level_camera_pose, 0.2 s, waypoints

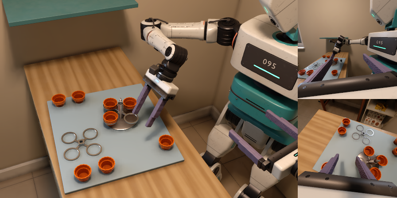R 20 781 793, -40 87 -30, -60 0 80, 70. L 331 618 613, -49 7 87, 86 -14 49, 128. Camera 901, 4 66 75, 100 -5 0
R505695448460587470440500580070 L583654403451507587586486549128

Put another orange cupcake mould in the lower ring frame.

R517699443463588470437500578070
